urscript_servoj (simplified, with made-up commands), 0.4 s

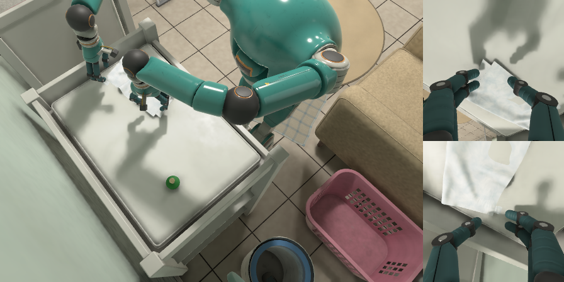R joints 129 80 -97 93 106 -85 0, 552 -314 962, 5 -3 -100, 79 61 3, 41, tips 0 -30 145, 12 28 147, -12 28 147. L joints 132 25 -86 71 -68 85 29, 498 -101 948, -3 -4 -100, 72 -69 0, 49, tips 0 34 145, 12 -32 146, -12 -33 147. Torso joints 393. Camera 686 422 1837, -26 -30 -92, -76 65 0
right: servoj([2.2459, 1.4008, -1.6945, 1.6167, 1.8507, -1.4753, -0.0052])
right: rq_move(173)
right: set_thumb([0.000, -0.030, 0.145])
right: set_index([0.012, 0.028, 0.147])
right: set_middle([-0.012, 0.028, 0.147])
left: servoj([2.2981, 0.4390, -1.5030, 1.2409, -1.1940, 1.4796, 0.5030])
left: rq_move(156)
left: set_thumb([0.000, 0.034, 0.145])
left: set_index([0.012, -0.032, 0.146])
left: set_middle([-0.012, -0.033, 0.147])
set_torso([0.393])

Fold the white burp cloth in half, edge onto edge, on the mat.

right: servoj([2.2310, 1.4080, -1.6988, 1.6273, 1.8501, -1.4611, 0.0374])
right: set_middle([-0.012, 0.028, 0.146])
left: servoj([2.2923, 0.4000, -1.4937, 1.1998, -1.2334, 1.5215, 0.2265])
left: rq_move(155)
left: set_index([0.012, -0.033, 0.146])
